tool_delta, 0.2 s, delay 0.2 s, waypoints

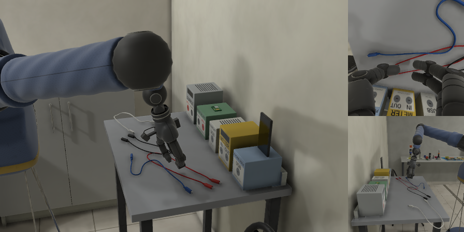R 6 724 1237, 25 96 8, -40 3 92, 26, tips 0 -25 159, 15 24 160, -15 24 160. Camera 778, 0 41 91, 100 0 0

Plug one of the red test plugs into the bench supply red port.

R476457508502509564499t500500500i500501500m500501500
